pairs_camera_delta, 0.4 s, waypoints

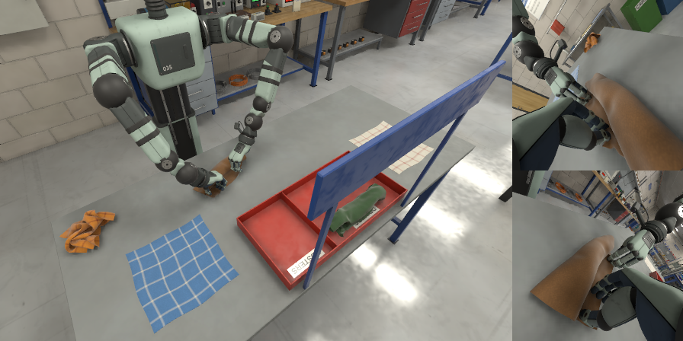R -160 72 985, 1 70 72, 64 -55 53, 29, tips 12 18 105, 17 59 106, 3 60 105, -11 61 102. L -80 -11 1057, -1 72 70, 60 -55 58, 0, tips 12 -32 105, 18 -42 105, 4 -42 105, -11 -38 102. Base. Camera 770, -1 -69 -72

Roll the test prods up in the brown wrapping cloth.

R: position x=+1 y=+2 z=+3 rotation rx=-0.1 ry=-0.1 rz=+0.3 grip=-10 thumb thumb_x=+0 thumb_y=+5 thumb_z=+0 index index_x=+0 index_y=-4 index_z=+0 middle middle_x=+0 middle_y=-5 middle_z=+0 ring ring_x=+0 ring_y=-5 ring_z=+0 | L: position x=+0 y=+0 z=+0 thumb thumb_x=+4 thumb_y=-31 thumb_z=-16 index index_x=-2 index_y=+18 index_z=-9 middle middle_x=+0 middle_y=+7 middle_z=-4 ring ring_x=+0 ring_y=-1 ring_z=+0
